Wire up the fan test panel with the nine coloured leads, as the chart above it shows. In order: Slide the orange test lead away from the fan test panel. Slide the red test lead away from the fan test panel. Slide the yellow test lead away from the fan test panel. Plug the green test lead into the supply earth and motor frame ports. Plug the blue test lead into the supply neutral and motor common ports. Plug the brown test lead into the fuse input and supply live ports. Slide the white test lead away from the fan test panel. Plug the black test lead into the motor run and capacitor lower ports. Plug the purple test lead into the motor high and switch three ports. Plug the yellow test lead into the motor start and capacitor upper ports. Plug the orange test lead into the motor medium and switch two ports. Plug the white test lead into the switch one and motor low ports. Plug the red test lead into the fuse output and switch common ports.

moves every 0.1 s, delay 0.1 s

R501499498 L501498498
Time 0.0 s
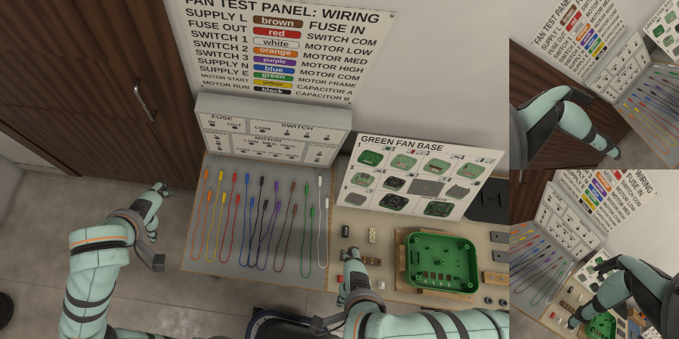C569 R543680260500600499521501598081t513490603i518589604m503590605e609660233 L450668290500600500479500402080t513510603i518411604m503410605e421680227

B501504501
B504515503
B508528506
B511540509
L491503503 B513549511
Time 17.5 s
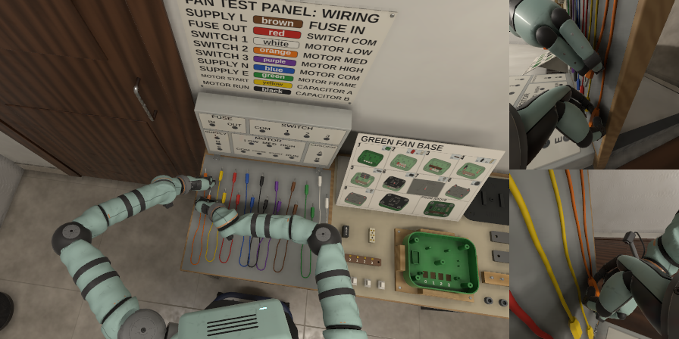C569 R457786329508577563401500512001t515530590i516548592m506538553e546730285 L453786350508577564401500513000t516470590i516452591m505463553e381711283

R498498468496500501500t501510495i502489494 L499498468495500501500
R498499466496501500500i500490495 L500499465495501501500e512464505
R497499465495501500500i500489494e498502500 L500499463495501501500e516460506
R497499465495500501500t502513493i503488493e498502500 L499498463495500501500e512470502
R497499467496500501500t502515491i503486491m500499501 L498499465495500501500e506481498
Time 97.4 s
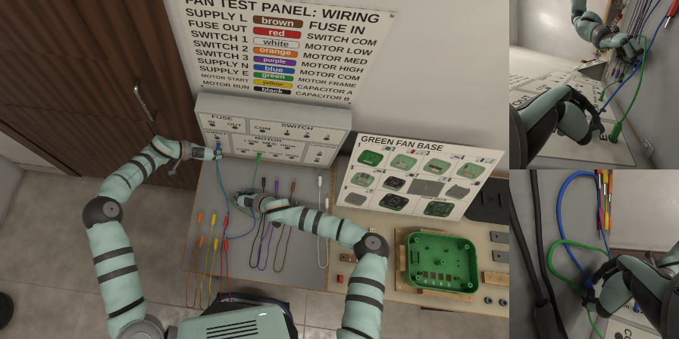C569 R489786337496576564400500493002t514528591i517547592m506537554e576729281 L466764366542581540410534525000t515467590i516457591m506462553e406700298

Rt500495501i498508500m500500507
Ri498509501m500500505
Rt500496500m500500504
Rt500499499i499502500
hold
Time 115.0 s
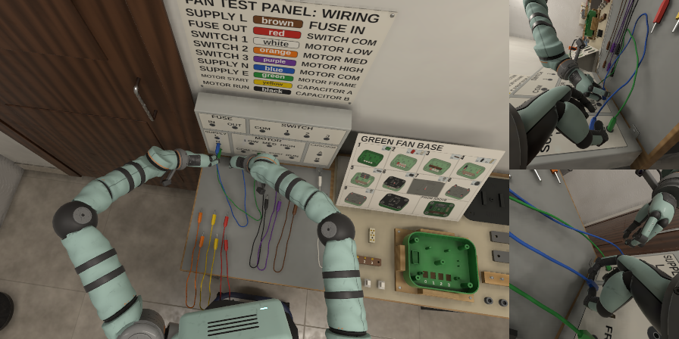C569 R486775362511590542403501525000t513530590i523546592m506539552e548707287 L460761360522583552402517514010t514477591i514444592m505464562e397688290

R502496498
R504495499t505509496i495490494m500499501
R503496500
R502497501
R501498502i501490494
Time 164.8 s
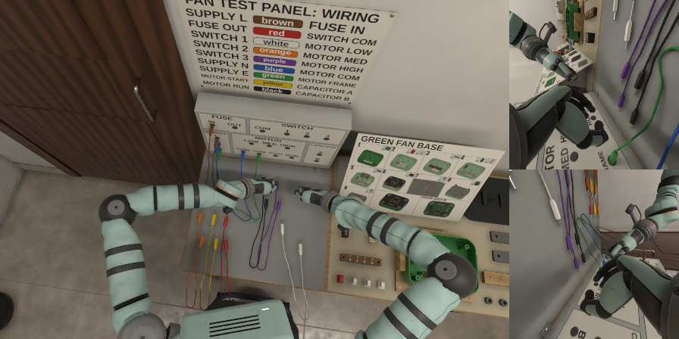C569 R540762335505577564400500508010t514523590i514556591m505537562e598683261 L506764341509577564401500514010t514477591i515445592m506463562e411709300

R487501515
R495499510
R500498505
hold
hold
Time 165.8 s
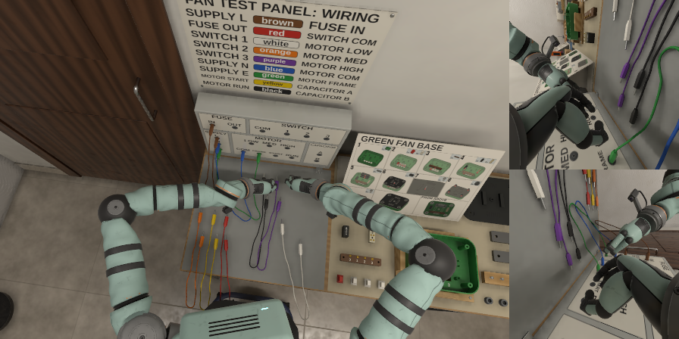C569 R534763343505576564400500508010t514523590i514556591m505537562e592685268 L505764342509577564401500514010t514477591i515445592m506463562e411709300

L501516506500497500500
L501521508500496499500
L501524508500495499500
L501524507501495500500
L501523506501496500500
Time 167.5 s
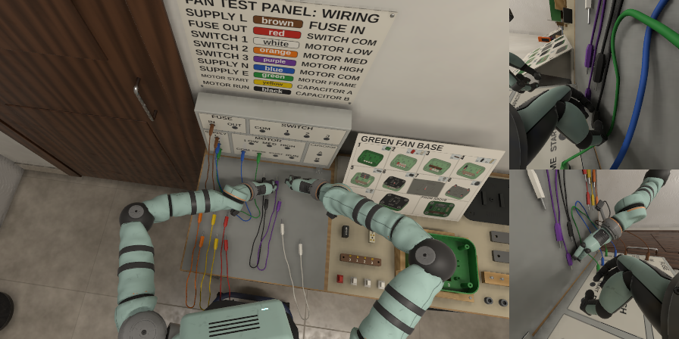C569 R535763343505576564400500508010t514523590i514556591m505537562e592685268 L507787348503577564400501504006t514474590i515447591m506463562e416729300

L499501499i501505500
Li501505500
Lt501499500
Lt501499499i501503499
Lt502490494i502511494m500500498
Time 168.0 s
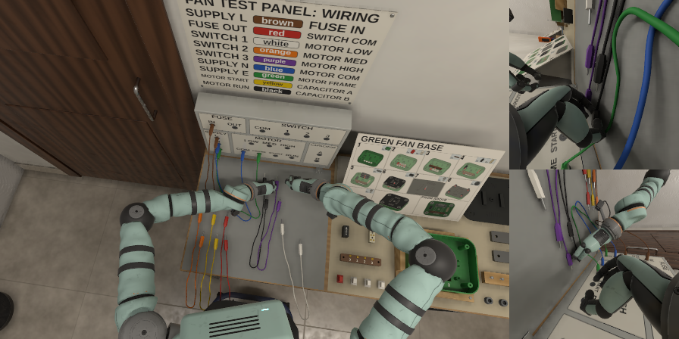C569 R535763343505576564400500508010t514523590i514556591m505537562e592685268 L507787348503577564400501504003t514472591i515450592m506463562e416729300

Lt503483490i504517489m500500497
Lt503481489i504518488
Lm500500497
Li504517489m500500497
hold
Li504518489m500500497
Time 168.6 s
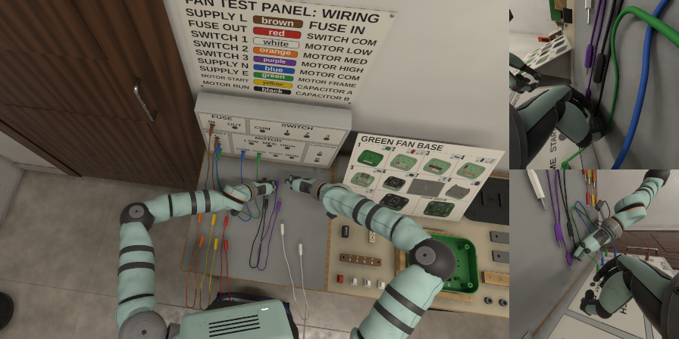C569 R534763343505576564400500508010t514523590i514556591m505537562e592685268 L507787348503577564400500504001t514470589i515452590m506463558e416729300

hold
R499499500 L498497499
R497500500 L496490500t503481489m500500498
R494501499 L491478500t503482490m500500498
R490501499 L484466500t502486493i503514492m500500498
R488502499500499500500 L476460500t501490495i502511494m500499498
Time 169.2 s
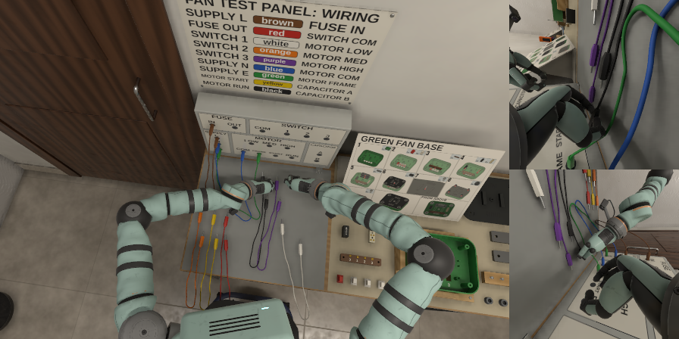C569 R533764343505576564400500508010t514523590i514556591m505537562e590685269 L504781348503577564400500504000t515470590i515452591m506463554e412722300

R488502500 L469459501t502488494i503513493
R485503499500500500500 L464461502t502486492i503514491
R481503497 L461463502t502484490i502516489
R478506497 L464470502t502482489i504517488
R476511498 L470479501t502480487i504519486
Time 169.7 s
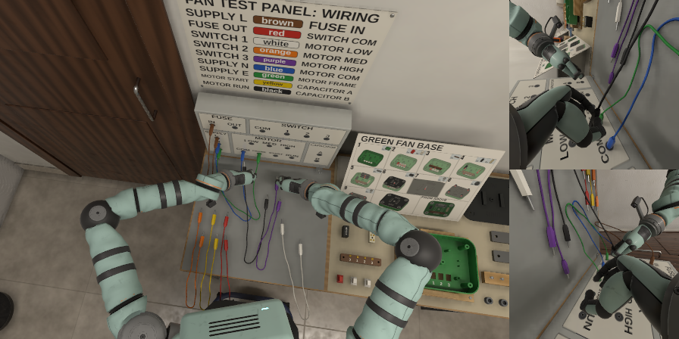C569 R525766343505577564400500507010t514523590i514556591m505537562e584684273 L488762349503576564400501504001t515471590i515452592m506462552e399706295

R481513501 L480487501e490484491
R491511504 L492493500
R498507504 L499497499t502484491i503516490
Lt501488494i502512493
R500499499 Lt501491496i502510495
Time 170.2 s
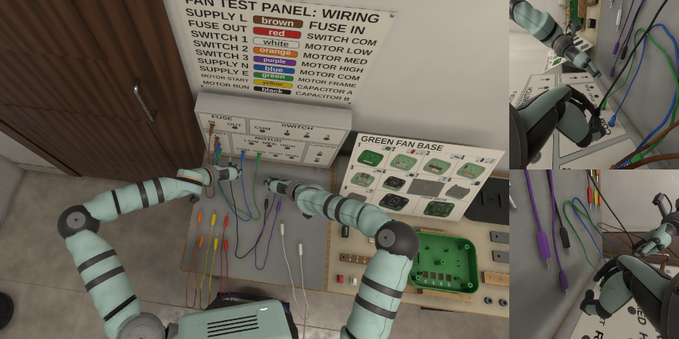C569 R518773345505577564400500508010t514523590i514556591m505537562e576688278 L478756350503577564400501504001t515470590i516452592m506462552e393699291

hold
Lt501491495
hold
hold
R500502499500502500500
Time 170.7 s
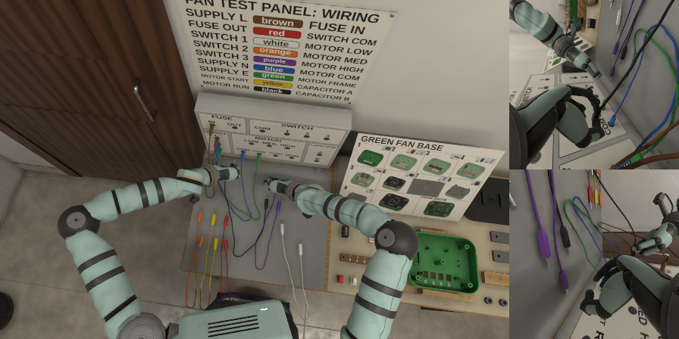C569 R517773345505577564400500507010t514523590i514556591m505537562e576688278 L478756350503577564400500504000t513470590i523455592m506462552e393699291

R500507499500504500500
R499514499500506500500 Lt504490495
R499518500500507500500
R500519500500505500500
R501518499
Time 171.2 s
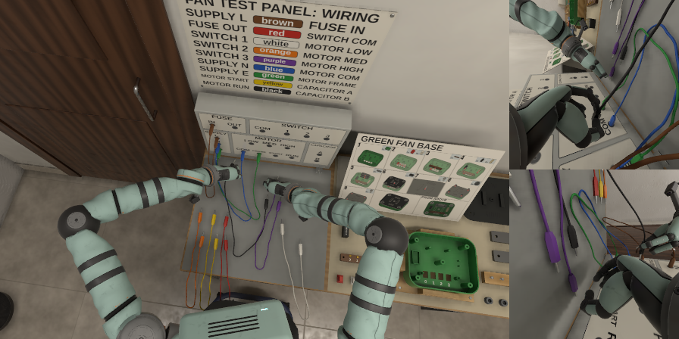C569 R517780345511577563401500517010t514523590i514556591m505537562e569690281 L478756350503577564400500504000t513470590i523454592m506462552e393699291

R501514498
R500510498 Lt505490495i495509494
R500507498
R500504499
Li500509495
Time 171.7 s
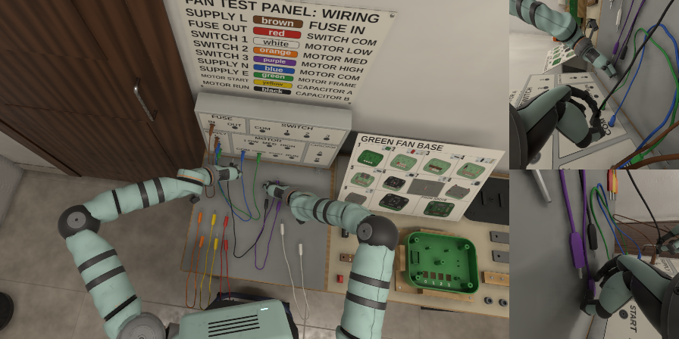C569 R517787345511577563402500517010t514523590i514556591m505537562e569695283 L478756350503577564400500504001t514471590i518453592m506462552e393699291

hold
hold
Ri500500501
Rt501504501i501496501
hold
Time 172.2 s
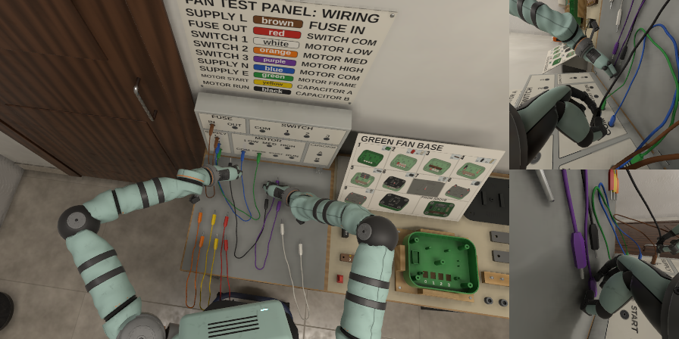C569 R517787345511577563402500517010t514523590i514556591m505537562e569695283 L478756350503577564400500504001t517471591i518453592m506462552e393699291

Ri500495500
Rt500503500i500495500
Ri500495500
Ri501495500
Rt501499499i501497499
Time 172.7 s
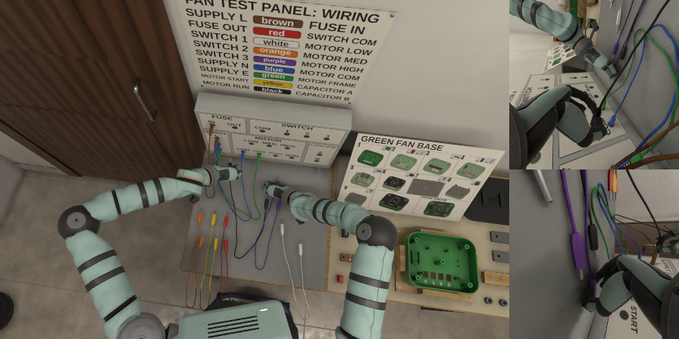C569 R517787345511577563402500517003t514528591i515551592m505537562e568695283 L478756350503577564400500504001t517471591i518453592m506462552e393699291

Rt501507495i502491494m500500498
Rt502515491i503485490m500500497
Rt502518489i503484489
Rt503518490i503483490m500500497
Rt503518490
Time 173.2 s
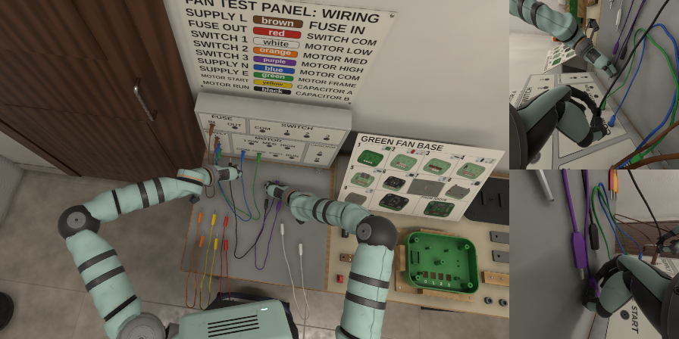C569 R517788345511577563402500517001t515529589i516548590m505537559e569695283 L478756350503577564400500504001t517471591i518453592m506462552e393699291

Rm500500497
hold
hold
R501497499m500500498
R500492499
R498485499t502516490i503485490m500500498
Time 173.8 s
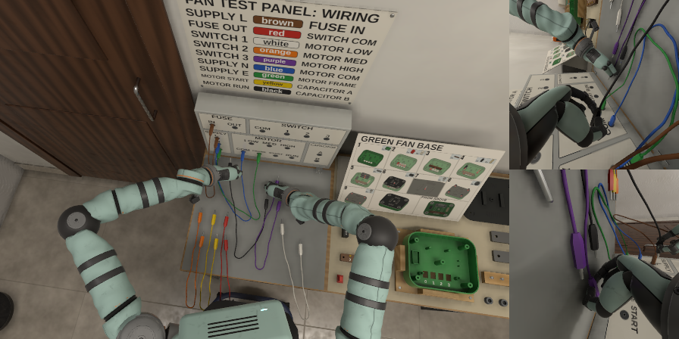C569 R517787345511577563402500517000t515529590i516548591m505537555e568694283 L478756350503577564400500504001t517471591i518453592m506462552e393699291

R495480500t502512493i502489493m500500498
R489479502499501500500t501508496i501493496m500500498
R483482503498502501500m500501498
R479491505496504501500t500507496m500501499
R478501506495504501500
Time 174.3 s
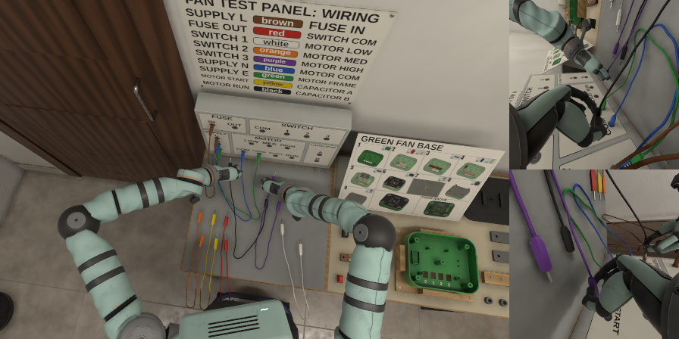C569 R511778347512578561402500520001t515529590i515548591m505537552e560687282 L478756350503577564400500504001t517471591i518453592m506462552e393699291

R483510505
R490515502e484515506
R495515500i501493497e489515505
R498512499500500500500t501509496i502491496e496514504
R499508499e500512503
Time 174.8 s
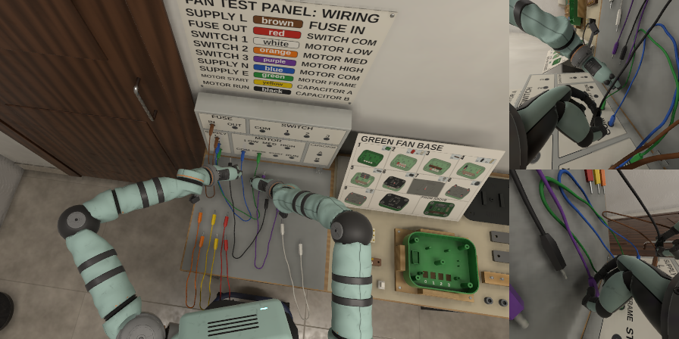C569 R504785349513581557403500522002t515529590i515548591m505538552e553691285 L478756350503577564400500504001t517471591i518453592m506462552e393699291

R500504499
R500501499
R500500498t501510495i500490495
Rt501513494i500489494
Rt502515493i501487492
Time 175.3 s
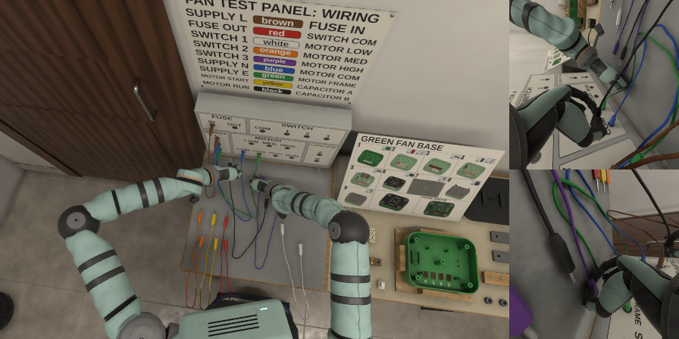C569 R504787349513581557403500523002t515528590i517547591m505538552e552694285 L478756350503577564400500504001t517471591i518453592m506462552e393700291

Rt502515492i501486491m500500501
R500499499t501511495i500490494m500499503
R500497500t500502499i500501499m500498506 Lt500489495
Rt499495501i498507500m500499506
R500498499t500494502i496509501m500500505
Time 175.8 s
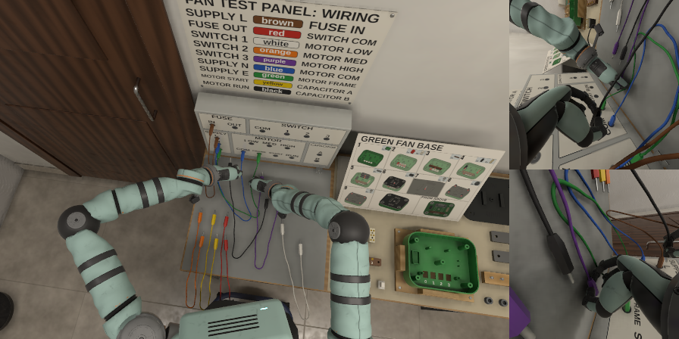C569 R504787349513581557403500522001t514528590i518548591m505536556e552694285 L478756350503577564400500504001t516471591i518453592m506462552e393700291

R500494499t500494501i497508501m500501505
R500489498t500497500i498504501
R501481497t500500499i499501500
R501473494i500499500m500500501
R502464485501501500500
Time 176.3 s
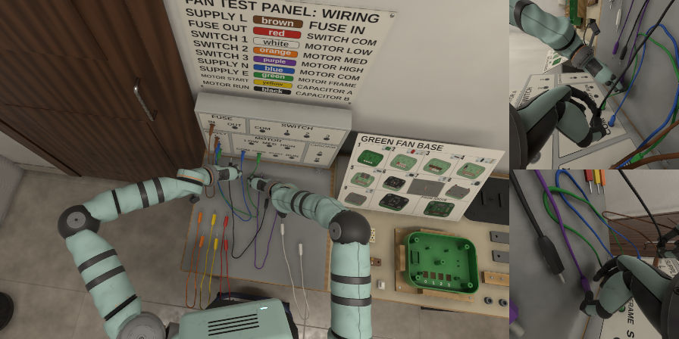C569 R504781349513581557403500522011t514523591i514556592m505537562e552687283 L478756350503577564400500504001t515471591i518453592m506462552e393700291

R503460474502501500500
R504467463502501499500e496461481
R505481456502501499500
R506499462503501499500
R506514474502501499500
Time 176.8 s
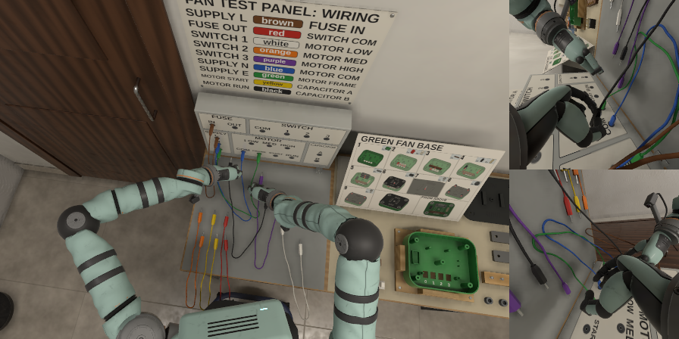C569 R505766332515578561403500524010t514523591i515556592m505537562e549668274 L478756350503577564400501504001t515471591i518453592m506462552e393699291

R505516489501501499500
R503512499
R502506501501500500500
hold
hold
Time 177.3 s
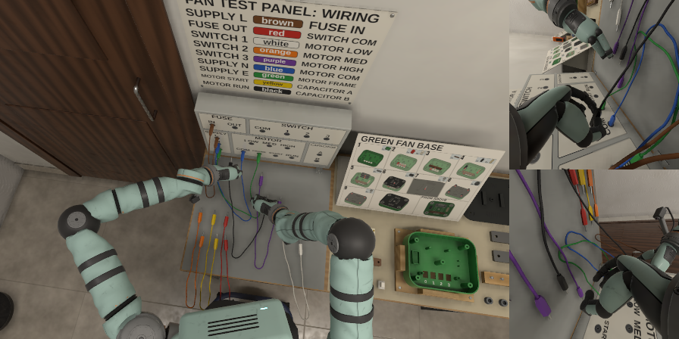C569 R507773328516576562403500525010t514523591i515556592m505537562e547671276 L478756350503577564400500504001t515471591i518453592m506462552e393699291

hold
hold
hold
hold
R502499499
hold
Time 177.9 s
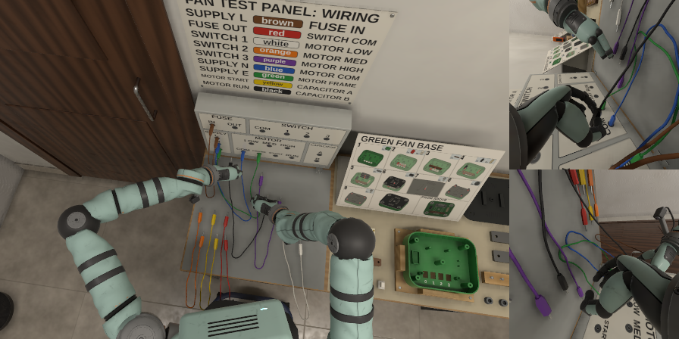C569 R507773328516576562403500525010t514523591i515556592m505537562e547671276 L478756350503577564400500504001t515471591i518453592m506462552e393699291

R501498499
hold
hold
R501503499500499500500
R502508499500498500500
R502514499500496500500
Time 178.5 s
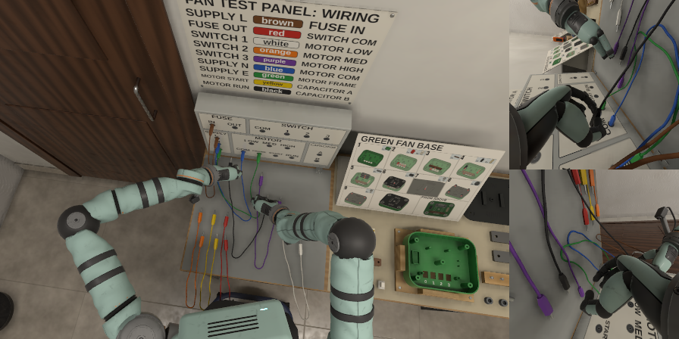C569 R508775328515576563403500523010t514523591i515556592m505537562e548673277 L478756350503577564400500504001t515471591i518453592m506462552e393699291

R503518499500495500500
R503519499500496500500
R502518499
R500514499
R500511498
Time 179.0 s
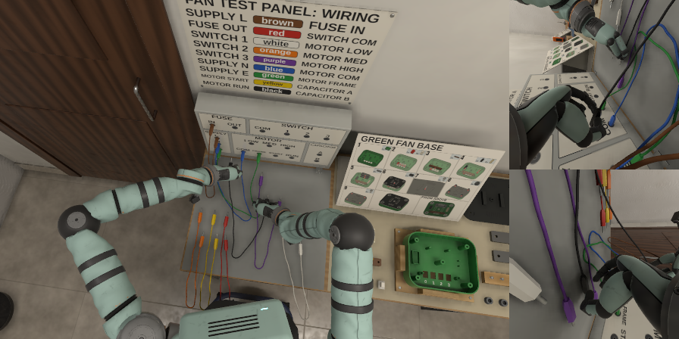C569 R508785328512577563402500518010t514523591i515556592m505537562e550682282 L478756350503577564400500504001t515471591i518453592m506462552e393699291

R500507498
R501504499e506509503
Re505506502
hold
hold
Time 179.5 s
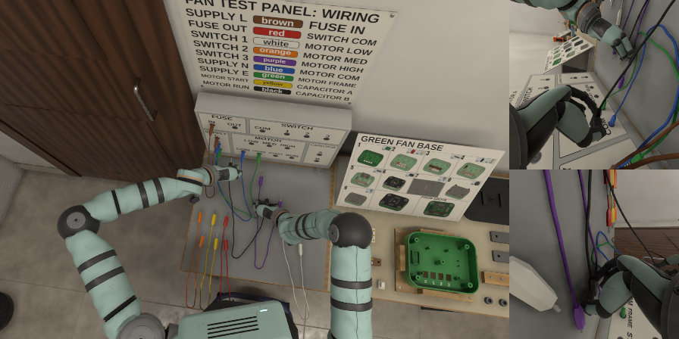C569 R508787328512576563402500518010t514524590i514556591m505537562e551685283 L478756350503577564400500504001t515471591i518453592m506462552e393699291

hold
Ri500499500
Rt501504500i501495500
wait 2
Rt500503500i500495500
hold
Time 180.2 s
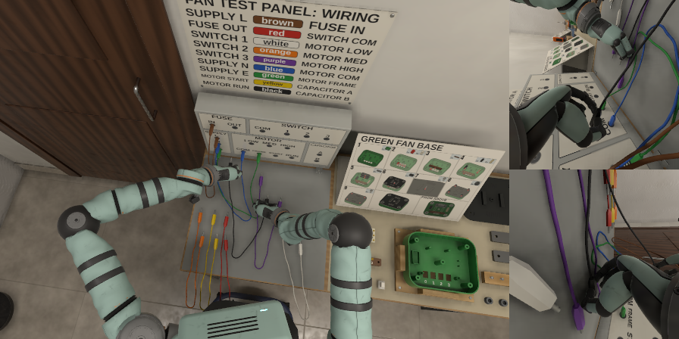C569 R508787328512576563402500518005t514527590i515552591m505537562e551685283 L478756350503577564400500504001t515471591i518453592m506462552e393699291

Ri500495500
Rt501502498i501495498m500500499
Rt502511494i503488493m500500497
Rt503518489i504482488
Rt502519489m500500497
